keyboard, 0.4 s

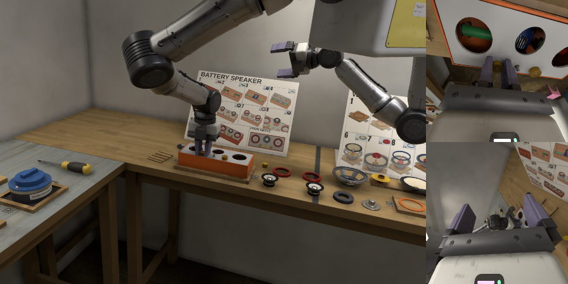R 236 157 1177, -87 21 44, 40 83 38, 94. L -1 444 1026, 0 100 0, 95 0 -30, 20. Base. Camera 519, 3 37 93, 100 -7 0

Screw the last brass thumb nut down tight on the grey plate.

L> e8 x6
